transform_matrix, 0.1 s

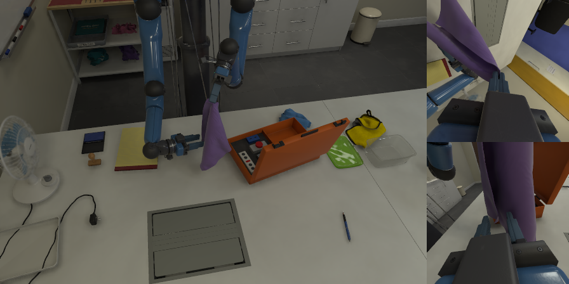R 525 -66 185, -26 95 -18, 96 26 0, 38. L 540 -4 429, 69 -42 -59, 66 3 75, 2. Base. Camera 1445 -150 1182, -67 11 -74, 17 99 0
right matrix: -0.046 0.965 -0.259 0.525 0.170 0.263 0.950 -0.066 0.984 0.000 -0.177 0.185; gripper: 0.038
left matrix: 0.301 0.662 0.687 0.540 0.906 0.028 -0.423 -0.004 -0.299 0.749 -0.591 0.429; gripper: 0.002
base: 0.000 0.000 0.000

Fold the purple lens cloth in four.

right matrix: -0.046 0.965 -0.257 0.520 0.169 0.261 0.951 -0.051 0.985 0.000 -0.175 0.181; gripper: 0.030
left matrix: 0.300 0.662 0.687 0.540 0.905 0.030 -0.423 -0.004 -0.301 0.749 -0.590 0.429; gripper: 0.001
